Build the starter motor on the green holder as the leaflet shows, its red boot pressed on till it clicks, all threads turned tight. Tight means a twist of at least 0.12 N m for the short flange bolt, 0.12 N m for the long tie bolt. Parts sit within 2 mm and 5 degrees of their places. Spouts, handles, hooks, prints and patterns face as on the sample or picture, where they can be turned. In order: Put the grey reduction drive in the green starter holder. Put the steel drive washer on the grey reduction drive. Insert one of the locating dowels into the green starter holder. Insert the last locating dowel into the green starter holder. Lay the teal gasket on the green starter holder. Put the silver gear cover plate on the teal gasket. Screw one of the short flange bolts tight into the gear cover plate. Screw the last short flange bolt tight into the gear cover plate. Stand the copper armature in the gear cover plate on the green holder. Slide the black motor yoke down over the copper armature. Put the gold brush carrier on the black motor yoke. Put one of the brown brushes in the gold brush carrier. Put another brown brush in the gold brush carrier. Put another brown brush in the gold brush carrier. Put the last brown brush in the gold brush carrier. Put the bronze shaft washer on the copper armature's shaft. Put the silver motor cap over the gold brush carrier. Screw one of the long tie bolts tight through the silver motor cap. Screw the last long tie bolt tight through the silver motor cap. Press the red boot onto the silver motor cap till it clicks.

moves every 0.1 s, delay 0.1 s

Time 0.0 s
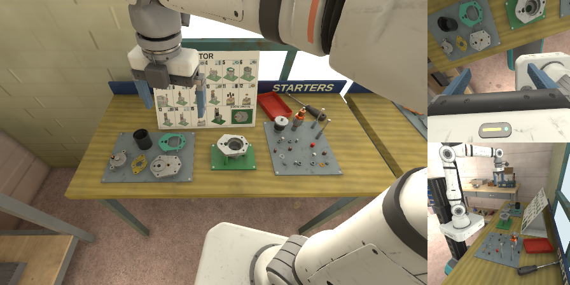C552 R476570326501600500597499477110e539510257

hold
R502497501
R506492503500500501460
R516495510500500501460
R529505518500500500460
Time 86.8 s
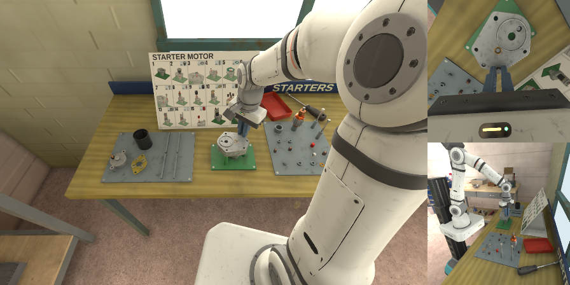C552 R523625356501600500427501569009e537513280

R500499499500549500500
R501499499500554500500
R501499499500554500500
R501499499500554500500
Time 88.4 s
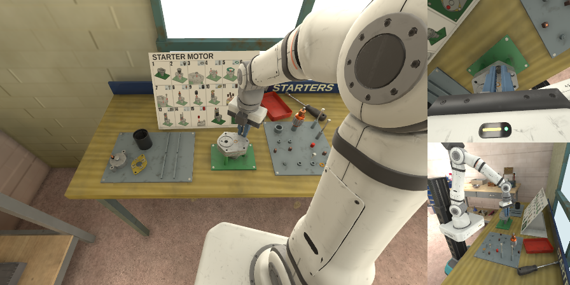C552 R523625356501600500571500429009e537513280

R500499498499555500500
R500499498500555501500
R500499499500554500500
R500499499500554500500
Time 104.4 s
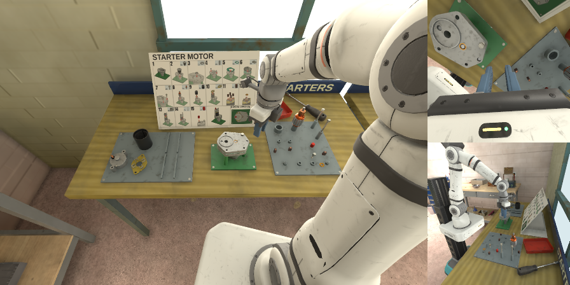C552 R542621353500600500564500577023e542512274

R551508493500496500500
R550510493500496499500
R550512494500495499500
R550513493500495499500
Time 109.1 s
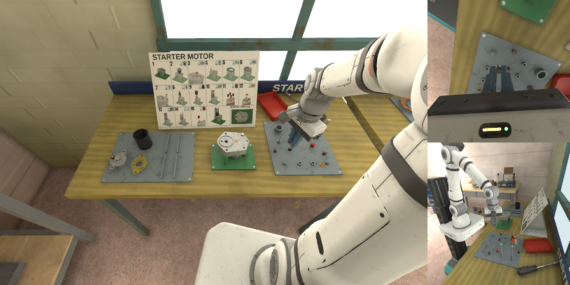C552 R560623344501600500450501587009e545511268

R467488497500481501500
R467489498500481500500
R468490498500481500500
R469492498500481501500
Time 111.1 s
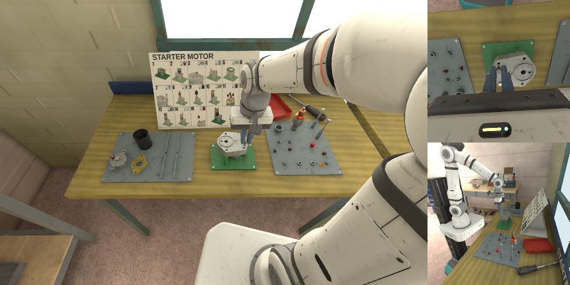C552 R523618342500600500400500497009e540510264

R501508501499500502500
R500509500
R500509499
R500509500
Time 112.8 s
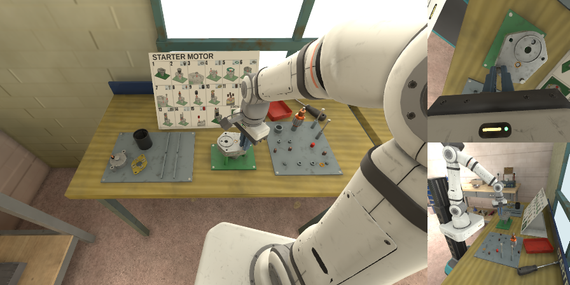C552 R523625342498600499462500592009e539511268

R501501500499554500500
R501501500498554500500
R501501500498555500500
R501501500498555500500
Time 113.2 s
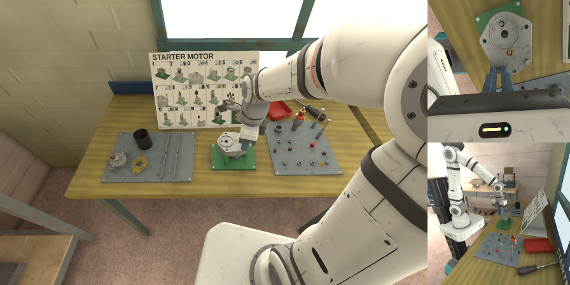C552 R523625342498600500539501592009e539511268

R501501500498554500500
R500501500498554500500
R500501500499554500500
R500501500499554500500
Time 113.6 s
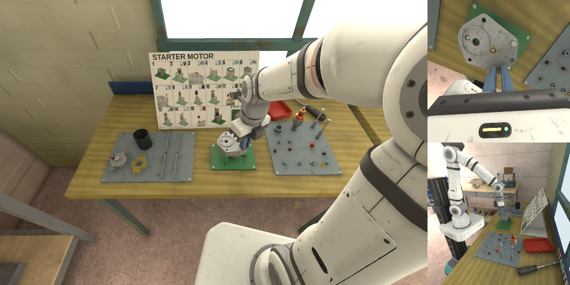C552 R523625342498600500593502536009e539511268

R500501500498554500500
R500501500498554500500
R500501500498554500500
R500501500499554500500
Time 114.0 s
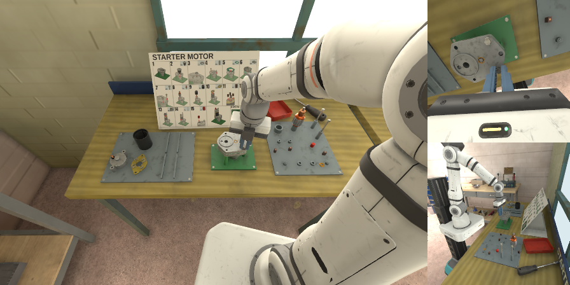C552 R523625342498600500591501458009e539511268

R500501500499554500500
R500501500499554500500
R500501500499554500500
R500501500499554500500
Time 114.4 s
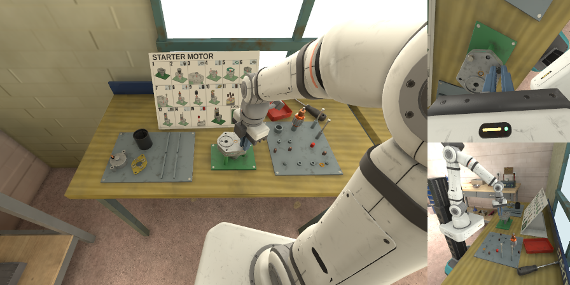C552 R523625342499600500534500406009e539511268

R500501500499554500500
R500501500498554500500
R500501500498554500500
R500500500499554500500
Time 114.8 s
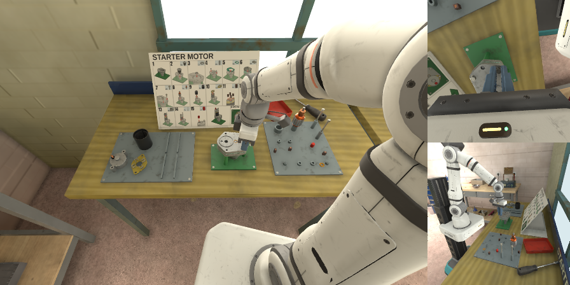C552 R523625342499600499456499410009e539511268

R500500500499554500500
R500500500499550500500
R500500500499532500500
hold
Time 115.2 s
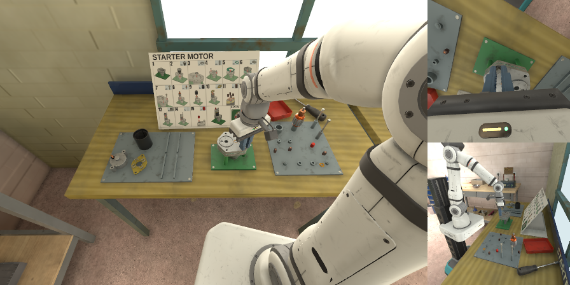C552 R523625342498600500407498463009e539511268

hold
hold
R500500500500500500510
R500500500500500500507
hold
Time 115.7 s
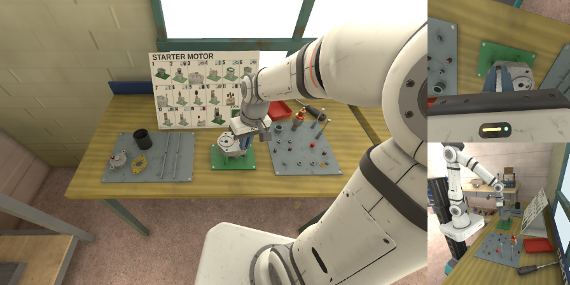C552 R523625342499600500406498467010e539511268

hold
R500500500500488500500
R500500500501467500500
R500500500501452500500
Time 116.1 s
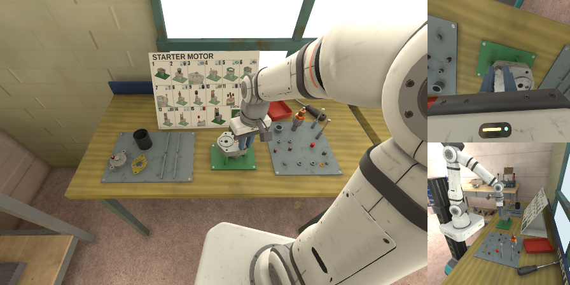C552 R523625342499600499411498455016e539511268

R500500500501446500500
R500500501501445500500
R500500500501446500500
R500500500501446500500
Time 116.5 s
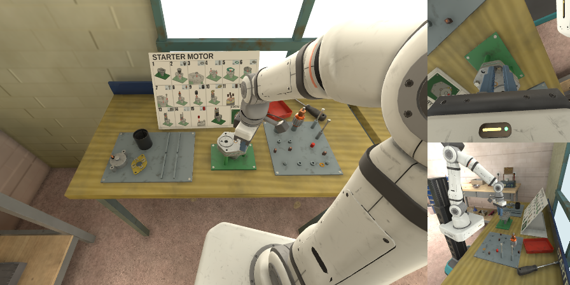C552 R523625342499600500469499405016e539511268

R500500500501446500500
R500500500501446500500
R500500500501446500500
R500499500501446500500
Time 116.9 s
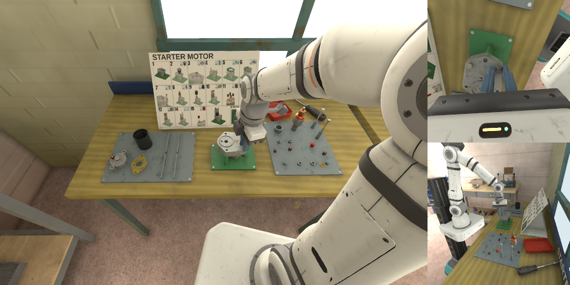C552 R523625342499600500547500412016e539511268

R500499500501446500500
R500500500501446500500
R500500500501446500500
R500500500501445500500
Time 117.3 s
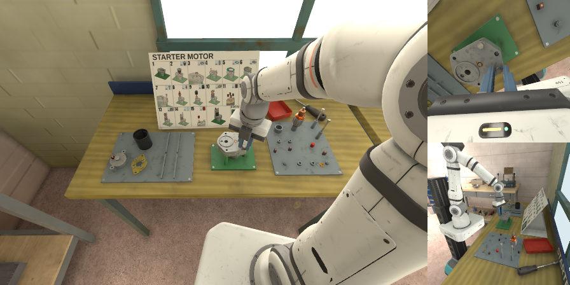C552 R523625342499600500596501473016e539511268

R500500500501445500500
R500500500501446500500
R500500500501446500500
R501500500501446500500
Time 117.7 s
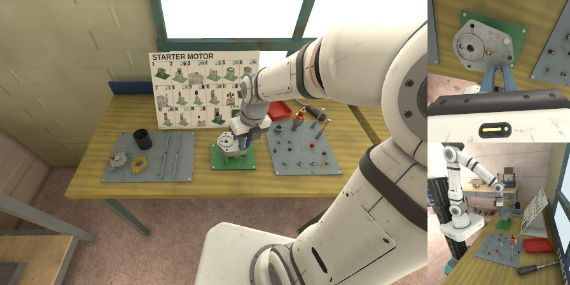C552 R523625342498600500586502551016e539511268

R501500500501446500500
R500500500501446500500
R500500499501446500500
R500499499501446500500
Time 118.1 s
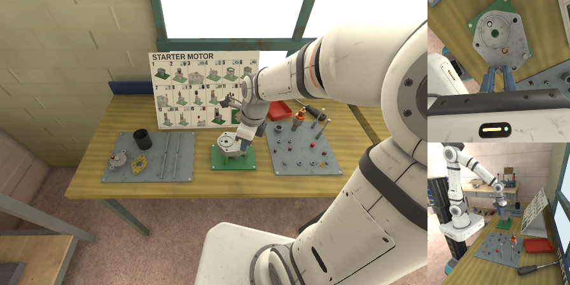C552 R524625342498600499523501597016e539511268

R500499500501446500500
R500500500501446500500
R500500500501446500500
R500500500501457500500
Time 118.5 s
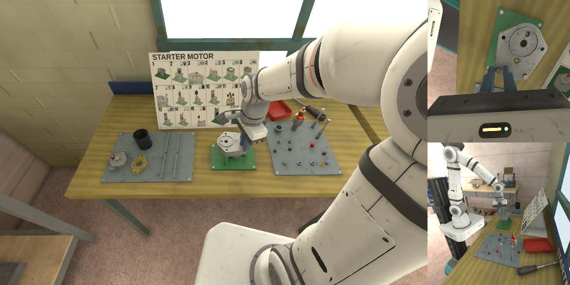C552 R524625342499600499446500584016e539511268

R500500500501479500500
hold
hold
R500500500500500500484
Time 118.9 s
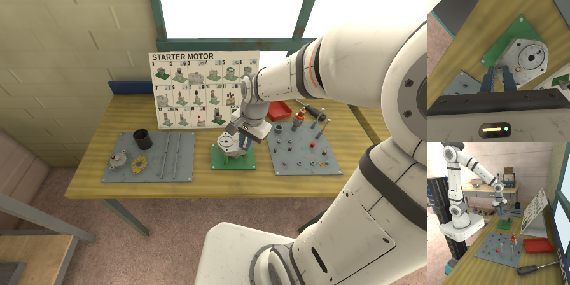C552 R524625342499600499424499565016e539511268

hold
hold
hold
hold
hold
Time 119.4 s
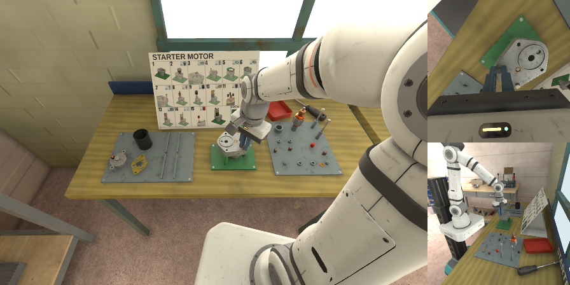C552 R523625342499600499424499565009e539511268

R500499500500512500500
R500499500499533500500
R500499500499549500500
R500499500499554500500
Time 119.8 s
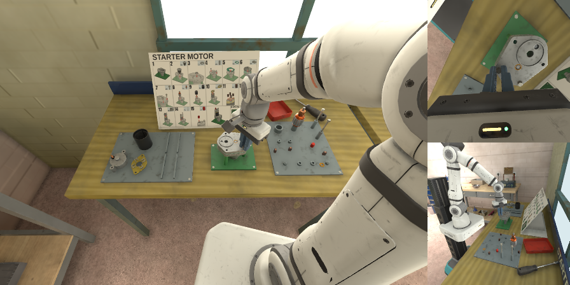C552 R524625342499600499449500586009e539511268

R500499500499554500500
R500499500498554500500
R500499500498554500500
R500499500499554500500
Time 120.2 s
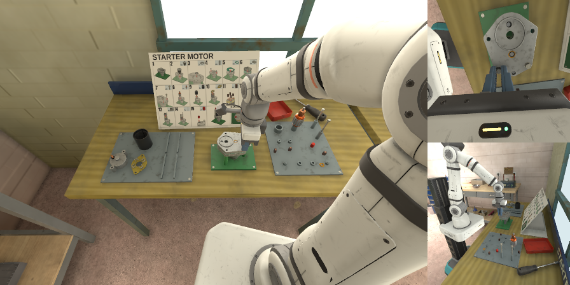C552 R524625342499600499526501596009e539511268

R500499500499554500500
R500499500499554500500
R500499501499554500500
R500499501499554500500
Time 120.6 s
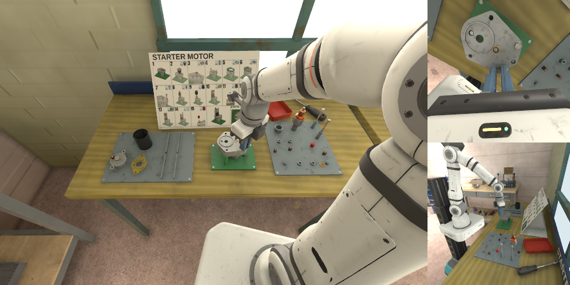C552 R524625342499600500588501548009e539511268

R500499501499554500500
R500499501499554500500
R500499501499554501500
R500499501499554501500
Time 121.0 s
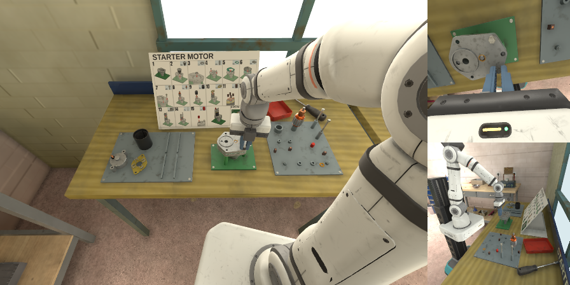C552 R523625342499600499596501470009e539511268

R500499501499554500500
R501499501499555500500
R501499501499555500500
R501499500499554500500
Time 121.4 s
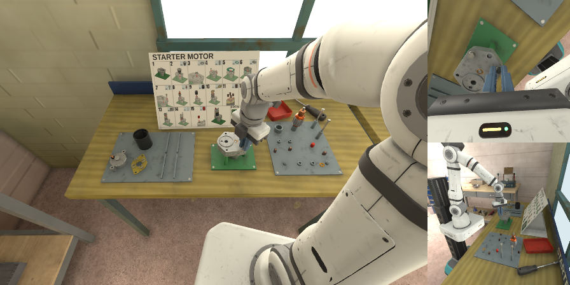C552 R523625342498600499544500410009e539511268

R501499500499554500500
R501499500499554500500
R501499500499554500500
R501499500498554500500
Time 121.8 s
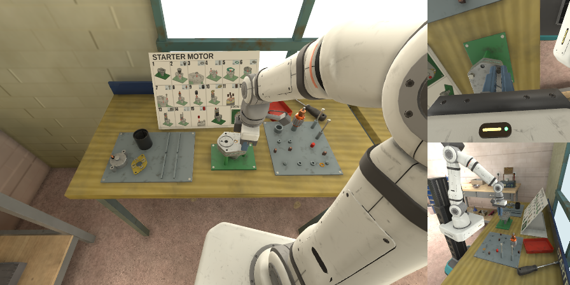C552 R523625342498600500467499406009e539511268

R501499500498554500500
R501499500498554499500
R501499500499542499500
R501499500500521500500
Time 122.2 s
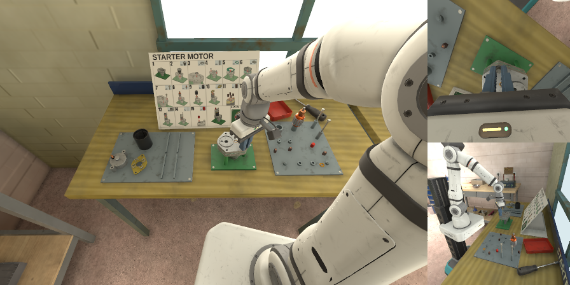C552 R523625342498600499410498457009e539511268

R500499500500506500500
hold
hold
R500499500500500500510
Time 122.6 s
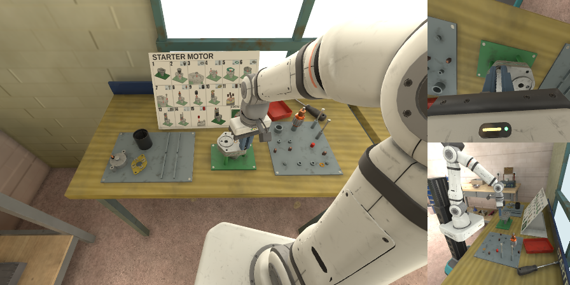C552 R523625342498600499406498467009e539511268

R500499500500500500507
hold
hold
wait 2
R500500500500488500500
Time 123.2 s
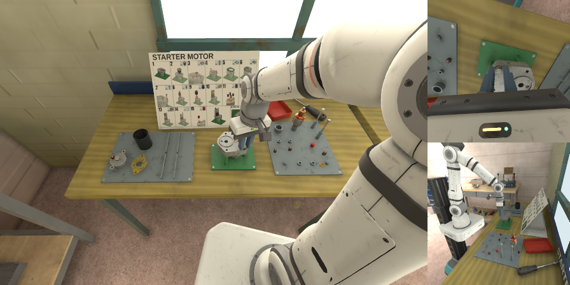C552 R523625342498600500406498467016e539511268

R500500500501466500500
R500500500501451500500
R501500499501447500500
R500500500501446500500
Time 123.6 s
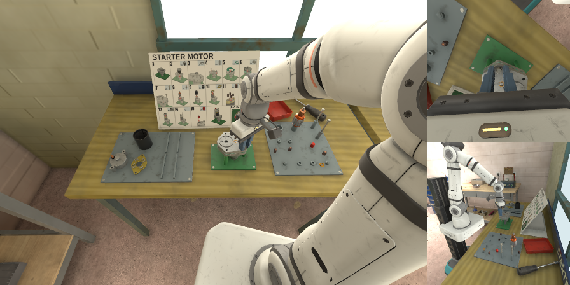C552 R523625342499600500435499424016e539511268

R500499500501446500500
R500499500501446500500
R500500500501446500500
R500500500501445500500
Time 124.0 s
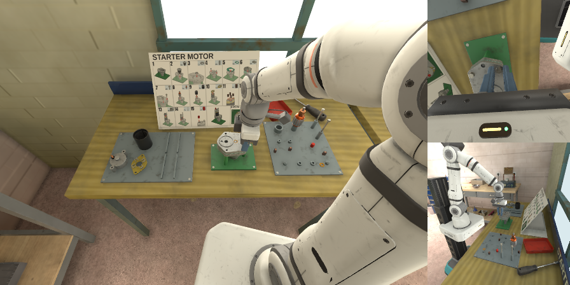C552 R523625342499600500509500400016e539511268

R500500500501445500500
R500500500501446500500
R500500500501446500500
R500500500501446500500
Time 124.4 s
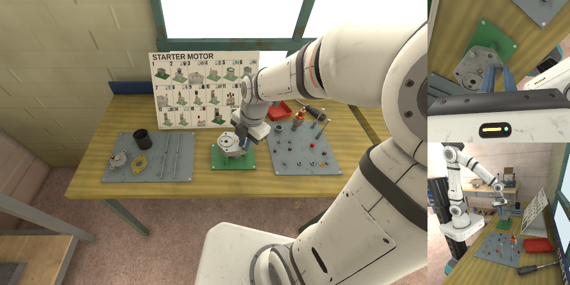C552 R523625342499600500579501438016e539511268

R500500500501446500500
R500500500501446500500
R500500500501446500500
R500499500501446500500
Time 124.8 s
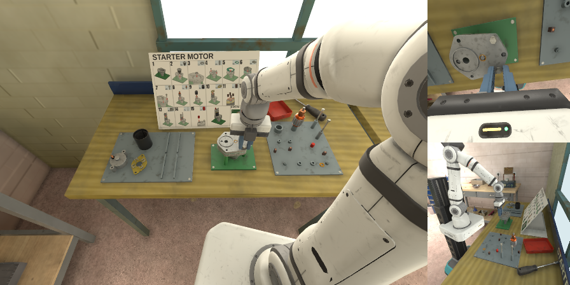C552 R523625342498600500599502514016e539511268

R500499500501446500500
R500500500501446500500
R500500500501446500500
R500500500501446500500
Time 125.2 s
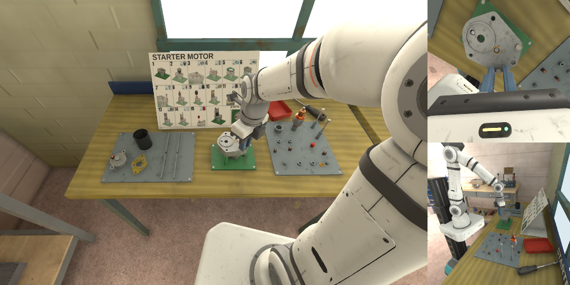C552 R523625342498600499559501581016e539511268

R500500499501445500500
R500500499501445500500
R500500500501446500500
R500500500501446500500
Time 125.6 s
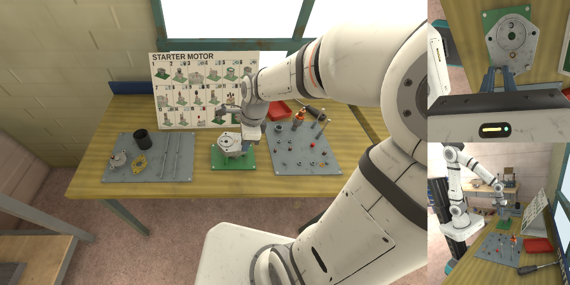C552 R523625342498600499482501598016e539511268

R500500500501446500500
R500499500501458500500
R500499500501479500500
hold
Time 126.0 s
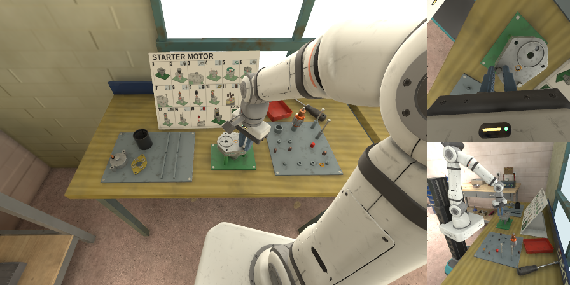C552 R523625342499600499425500566016e539511268

hold
R500500500500500500484
hold
hold
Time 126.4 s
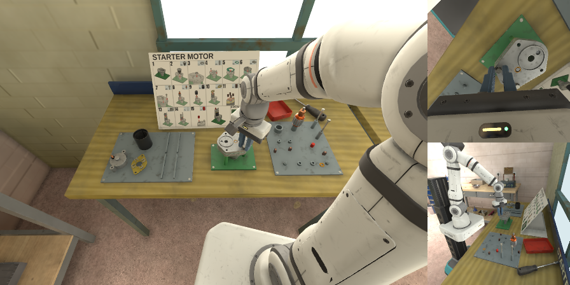C552 R523625342499600499424499564009e539511268

hold
hold
hold
R500500500500513500500
R500500500499534500500
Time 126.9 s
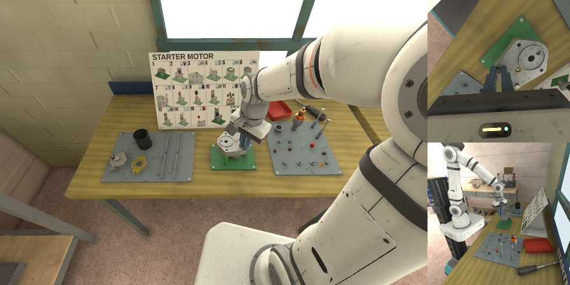C552 R523625342499600500428499570009e539511268

R500500500499548500500
R500500500499553500500
R500500500499554500500
R500500500498554500500
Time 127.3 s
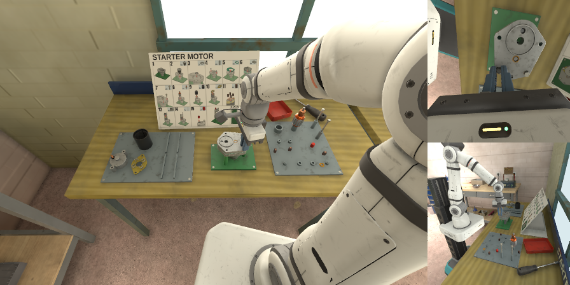C552 R523625342499600500496500600009e539511268

R500500500498554500500
R500500500499555500500
R500500500499555500500
R500500500499554500500
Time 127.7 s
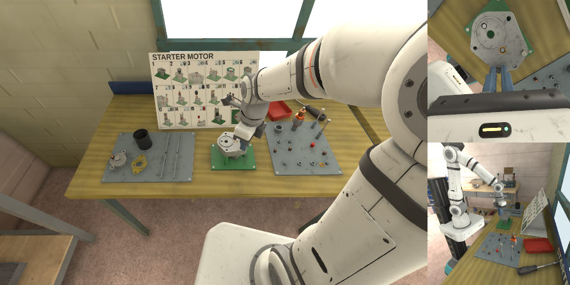C552 R523625342499600500569501572009e539511268

R500500500499554500500
R500500500499554500500
R500500500498554501500
R500500500498554501500
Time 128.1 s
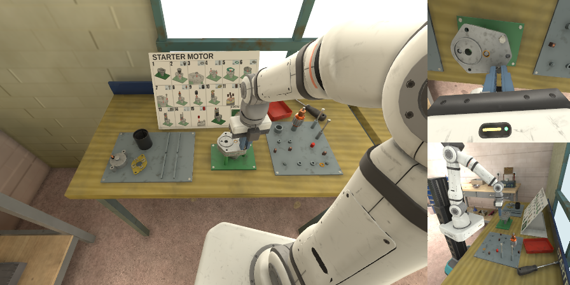C552 R523625342498600500600502500009e539511268

R500500500499554500500
R500500500499554500500
R500500500499554500500
R500500500499555500500
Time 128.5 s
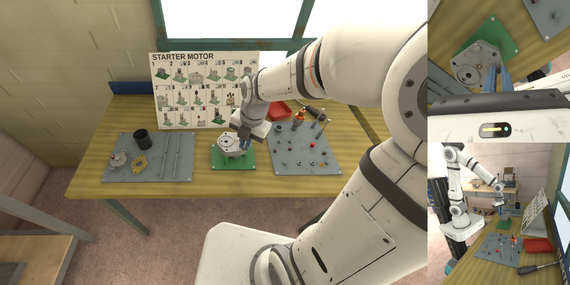C552 R523625342498600500570501428009e539511268

R500499500499555500500
R500499500498554500500
R500499500498554500500
R500499500499554500500
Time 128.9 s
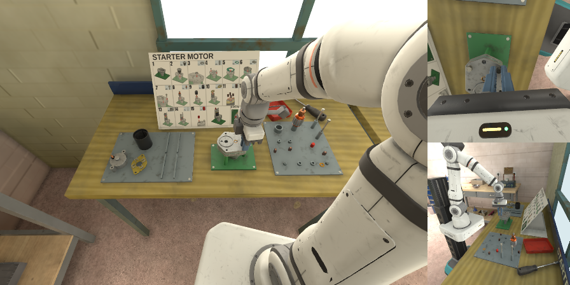C552 R523625342498600499496499400009e539511268

R500499500499554500500
R500499500499554500500
R500499500499554500500
R500499500499554500500
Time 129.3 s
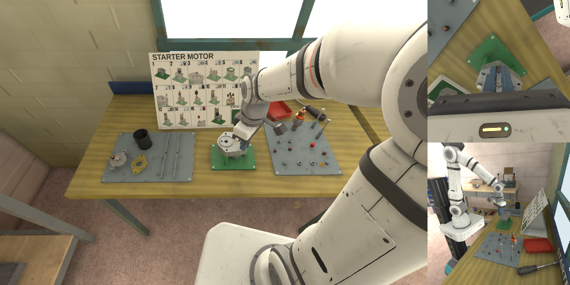C552 R523625342498600500426499433009e539511268

R500499500499542500500
R500499500499521500500
hold
hold
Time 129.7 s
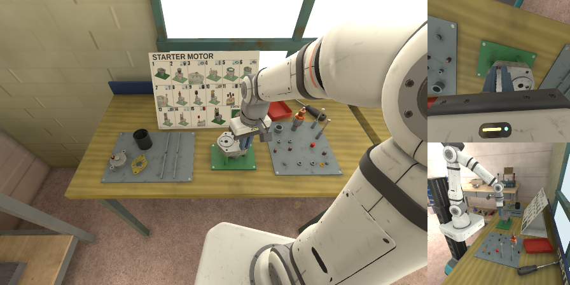C552 R523625342498600499406498466009e539511268

R500499500500500500500
hold
R500499500500500500510
R500499500500500500507
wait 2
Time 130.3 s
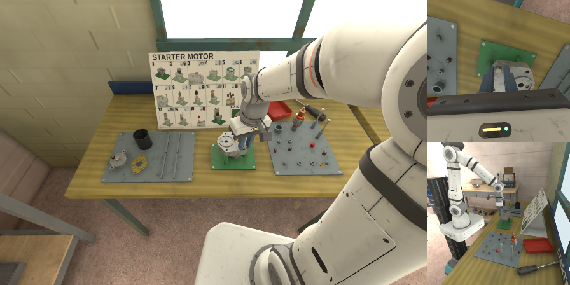C552 R523625342498600499406498466018e539511268

R500500500500488500500
R500500500501467500500
R500500500501451500500
R500500500501446500500
